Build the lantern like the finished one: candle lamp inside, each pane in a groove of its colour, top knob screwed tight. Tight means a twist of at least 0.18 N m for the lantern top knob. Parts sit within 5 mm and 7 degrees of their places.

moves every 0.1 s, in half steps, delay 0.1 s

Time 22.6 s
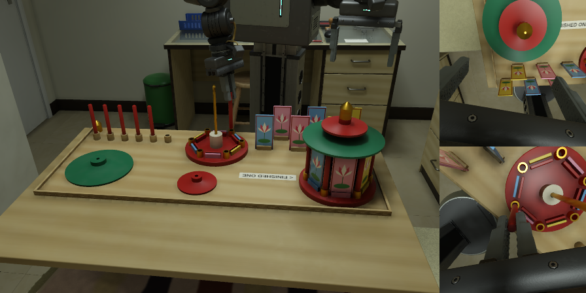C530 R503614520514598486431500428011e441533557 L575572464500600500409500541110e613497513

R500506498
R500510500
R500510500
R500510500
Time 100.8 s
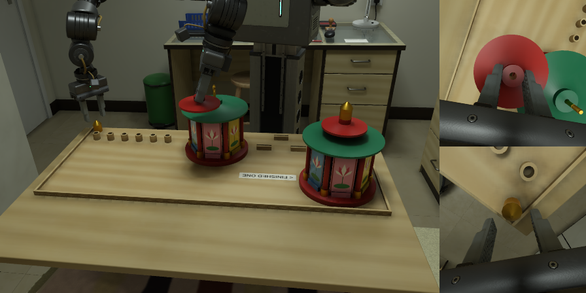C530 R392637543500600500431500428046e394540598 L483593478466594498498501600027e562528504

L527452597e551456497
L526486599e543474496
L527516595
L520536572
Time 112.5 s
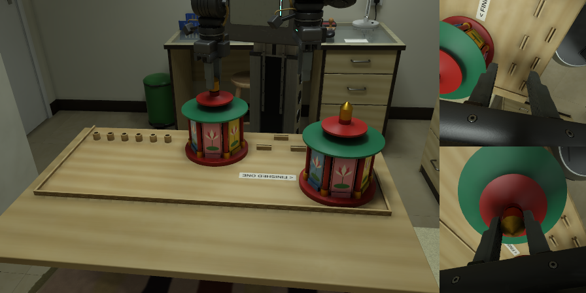C530 R492598505499600500564500577029e460514556 L549589491500600500498500600040e607504507

R500500500500622500500e498500502
R500500500500622500500e498502500
R500500500500620500500
R500500500500598500500
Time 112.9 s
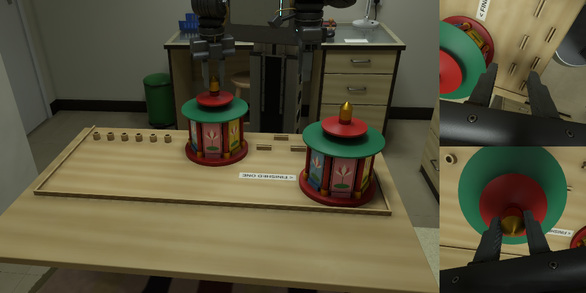C530 R492598505500600501599500515029e459514556 L549589491500600500498500600040e607504507

R500500500500566500510
R500500500500516500507
R500500500500468500500e505486505
R500500500500418500500
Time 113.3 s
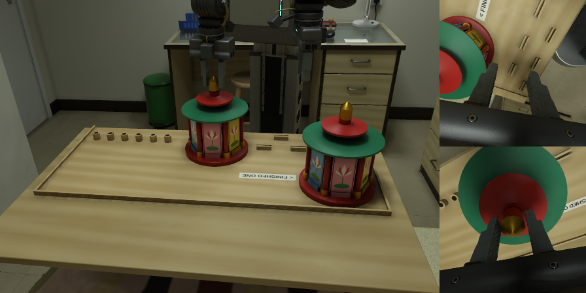C530 R492598505500600501595500468036e458517556 L549589491500600500498500600040e607504507

R500498502500388500500
R502498502500372500500
R500500500500370500500e514468512
R500500500500370500500
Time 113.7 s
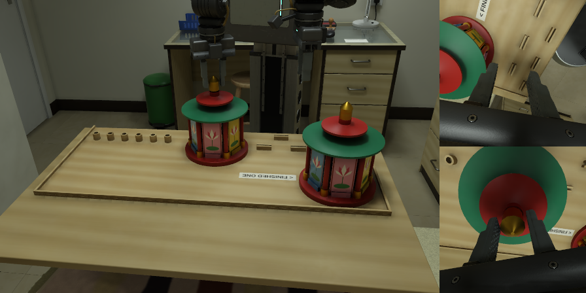C530 R492598505499600500590500544036e461510558 L549589491500600500498500600040e607504507

R500500502500368500500
R500498502500368498500
R500498500500370500500e509486505
R500500500500370500500e508494503
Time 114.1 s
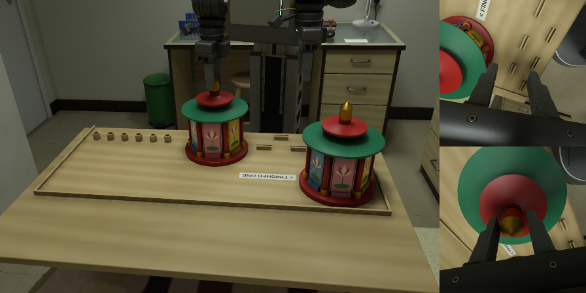C530 R492598505500600500521500598036e464506560 L549589491500600500498500600040e607504507

R500500500500368500500e504498501
R498500500500368500500e500500500
R500498500500368500500e498502498
R500500502500370500500e498504498
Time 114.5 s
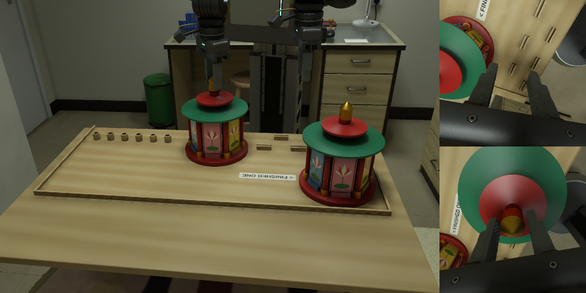C530 R492598505500600500436500577036e464505560 L549589491500600500498500600040e607504507

R500500500500370500500
R500500500500368500500e502498500
R500498500500368500500e500502498
R500500502500370500500e494506497
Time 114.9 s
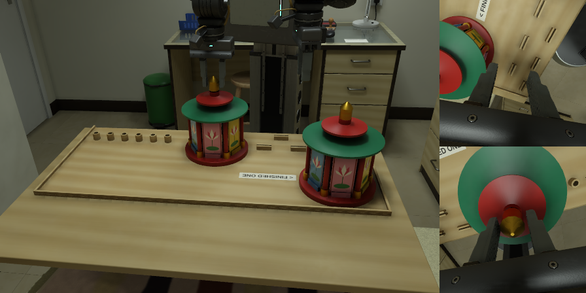C530 R492598505499600500400499498036e464505560 L549589491500600500498500600040e607504507

R498500500500370500500e498502500
R500500500502370500500e502500500
R500500500502366500500e504498501
R502500500500366500500e502498500
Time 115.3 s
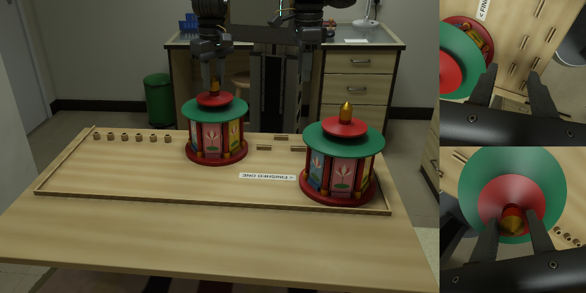C530 R492598505499600500438500421036e465505560 L549589491500600500498500600040e607504507

R500500500500370498500e498500500
R500500500500368498500e496502499
R498500502500372500500
R500500502500396500500
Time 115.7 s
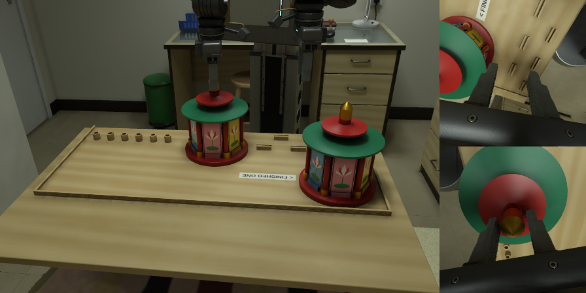C530 R492598505500600500512500401036e464505560 L549589491500600500498500600040e607504507

R500498502500426500500
R502498500500460500500
R500498500500484500500
hold
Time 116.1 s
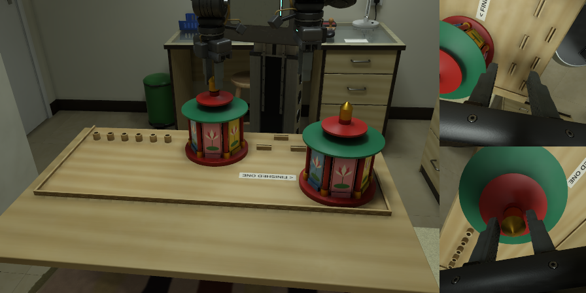C530 R492598505500600500563500422036e466503561 L549589491500600500498500600040e607504507

hold
hold
R500502500500522500490
R500502500500548500500
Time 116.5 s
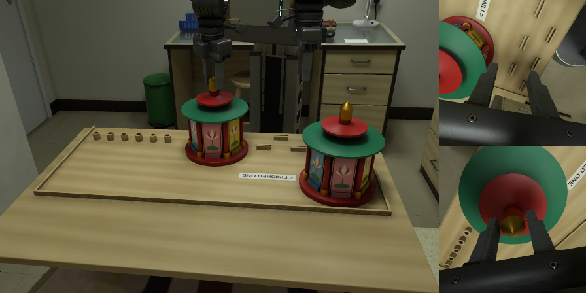C530 R492598505500600500563500423036e466503561 L549589491500600500498500600040e607504507

R500502500500582500500
R498502500500608500500
R500502500500624500500
R498502500500626500496
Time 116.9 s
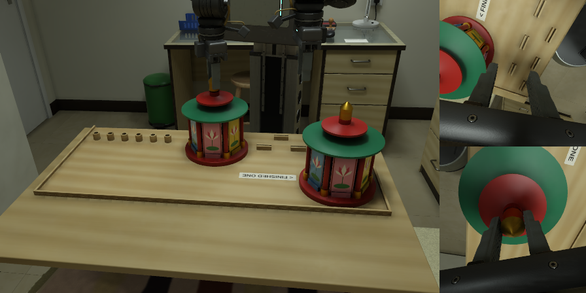C530 R492598505500600500519500402029e464506560 L549589491500600500498500600040e607504507

R498502500500628500500
R500502500500628500500
R500502502500628502500
R500502502500626502500e493520493
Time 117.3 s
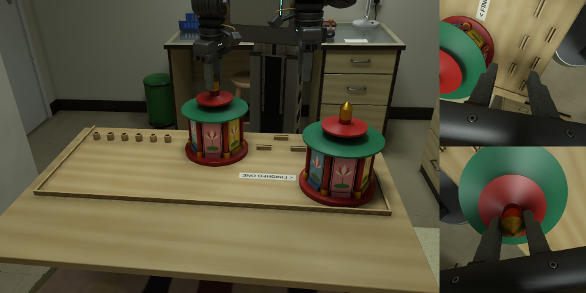C530 R492598505500600500437500422029e460512557 L549589491500600500498500600040e607504507

R500502502500626500500e498506498
R500500502500628500500e500498502
R500500502500626500500e500500500
R500500502500628500500e500498500
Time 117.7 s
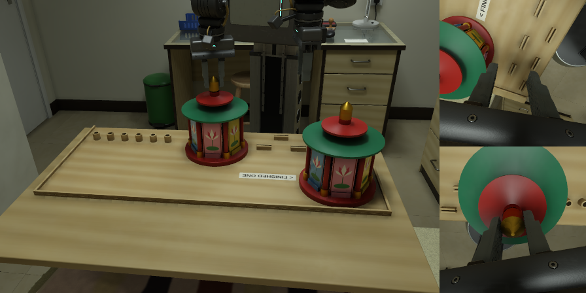C530 R492598505500600500400500497029e459514557 L549589491500600500498500600040e607504507

R500500502500626500500e500498500
R500500502500628502500e502500500
R500500502500626502500e500502500
R500500500500628500500e500500500
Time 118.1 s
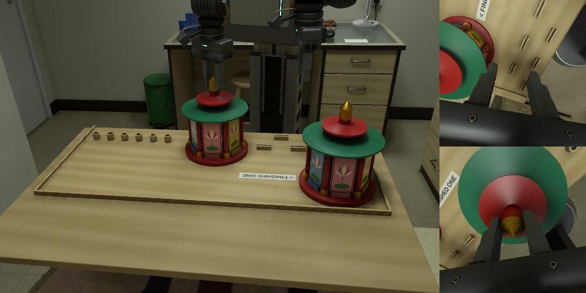C530 R492598505500600500433500575029e459514557 L549589491500600500498500600040e607504507

R500500500500626500500e502498500
R500500500500628500500e502500500
R500500500500628500500e500500500
R500500500500628500500e500500500
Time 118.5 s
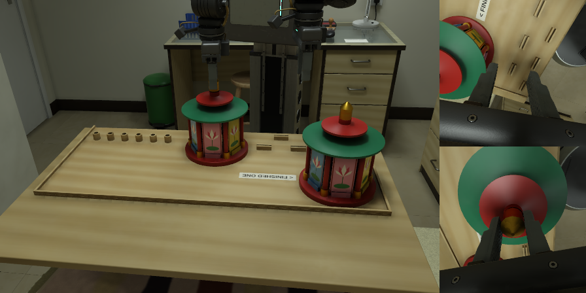C530 R492598505500600500514500599029e459514557 L549589491500600500498500600040e607504507

R500500500500628500500e500500500
R500500500500628500500e500500500
R500500500500628502500e500498502
R500500500500624502500
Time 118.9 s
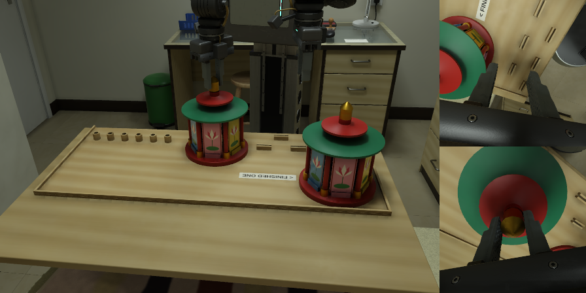C530 R492598505500600500585500553029e459514557 L549589491500600500498500600040e607504507

R500500500500600502500e496510497
R500500500498568500510
R500500500498516500507
R500500500500468500500
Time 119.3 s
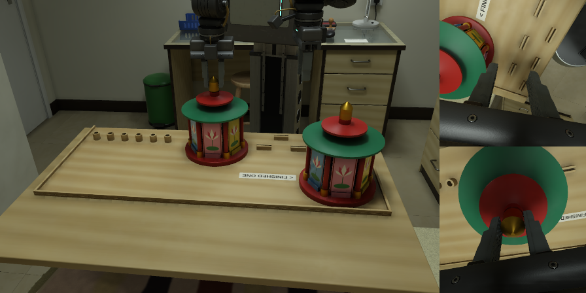C530 R492598505499600500599501484029e458515556 L549589491500600500498500600040e607504507

R500500500502418500500
R500500500500388500500e513472510
R500498500500372500500
R500498502500370500500
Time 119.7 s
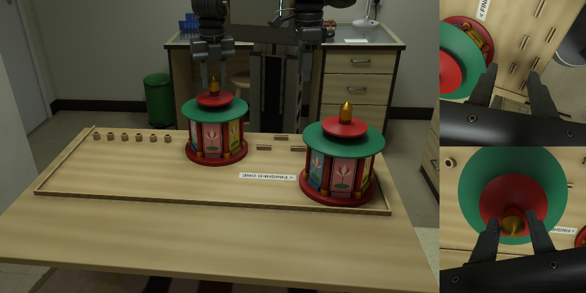C530 R492598505499600500595501530036e460513557 L549589491500600500498500600040e607504507

R500498500500368500500
R500500500500368500500e519470511
R500500500502370500500e515480508
R500498500502368500500e508492503
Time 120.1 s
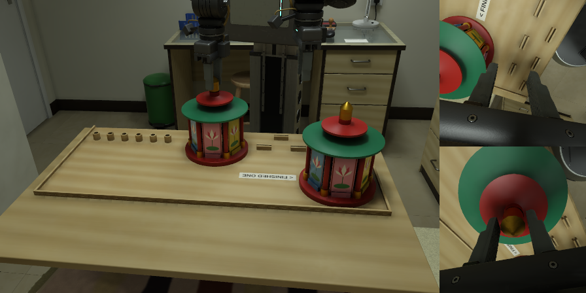C530 R492598505499600500526500597036e464506559 L549589491500600500498500600040e607504507

R500500502500368498500
R500500500500370498500e500498502
R498500500500368500500e500500500
R502500500500368500500e498504498
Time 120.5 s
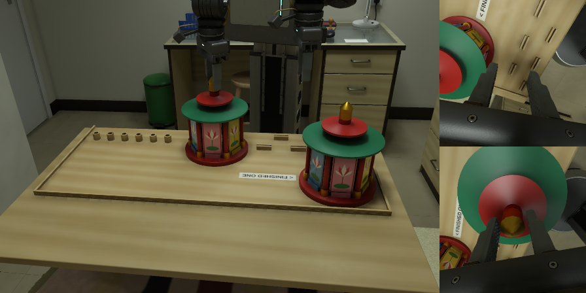C530 R492598505500600500440500580036e464506560 L549589491500600500498500600040e607504507

R500498500500370500500e498500500
R500500500500370500500e500500500
R500500500500370500500e500500500
R500500502500370500500e500500500
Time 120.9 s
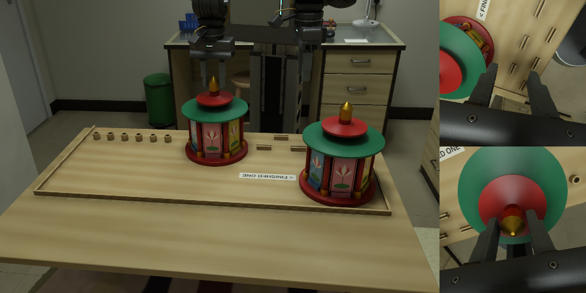C530 R492598505499600500400499504036e464506560 L549589491500600500498500600040e607504507

R500500502500368500500e498500500
R500500500500366500500e500498502
R500500500500368500500e500500500
R500500500502370500500e500500502
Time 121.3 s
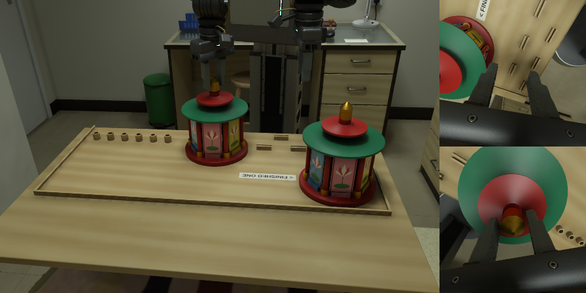C530 R492598505499600500435499424036e464505560 L549589491500600500498500600040e607504507

R500498500502368500500e500500500
R500500500502368500500e500500500
R500500500500370498500e500498502
R500500500500372498500
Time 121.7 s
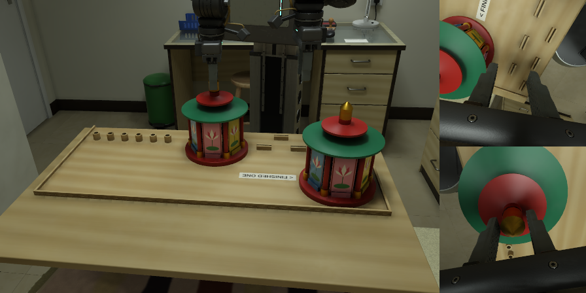C530 R492598505499600500519500402036e465505560 L549589491500600500498500600040e607504507

R500498502500394500500
R500498502500424500500
R500500500500460500500
R500500500
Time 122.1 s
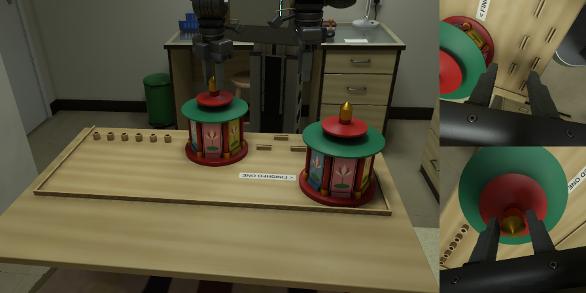C530 R492598505500600500575500434036e467503561 L549589491500600500498500600040e607504507

hold
hold
hold
R500502500500522500489
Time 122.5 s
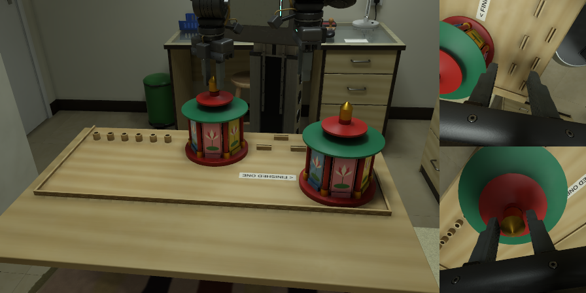C530 R492598505500600500576500435036e467502561 L549589491500600500498500600040e607504507

R500502500500550500500
R500502500500586500500
R500500500500612500500
R498500500500626500500
